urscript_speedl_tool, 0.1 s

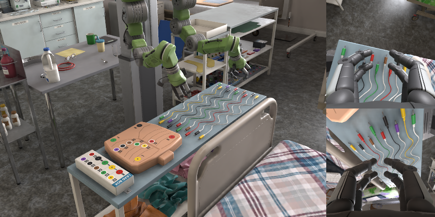R 74 691 1380, 32 94 13, -38 0 93, 15, tips 18 -15 147, 18 16 147, -18 16 147, -18 -16 147. L 422 749 1751, 32 87 37, 85 -9 -53, 38, tips 18 27 147, 18 -27 147, -18 -27 146, -18 27 147. Base. Camera 855, -2 48 88, 100 3 0

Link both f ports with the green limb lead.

speedl(in_tool([0.000, 0.000, 0.000, 0.00, 0.00, 0.00]), a=5) # right
rq_move(224) # right
set_thumb([0.000, 0.000, 0.000]) # right
set_index([0.000, 0.000, 0.000]) # right
set_middle([0.000, 0.000, 0.000]) # right
set_ring([0.000, 0.000, 0.000]) # right
speedl(in_tool([-0.148, -0.016, 0.003, -0.18, 1.29, 0.38]), a=5) # left
rq_move(179) # left
set_thumb([0.000, 0.000, 0.000]) # left
set_index([0.000, 0.000, 0.000]) # left
set_middle([0.000, 0.000, 0.000]) # left
set_ring([0.000, 0.000, 0.000]) # left
set_base([0.000, 0.000, 0.00])
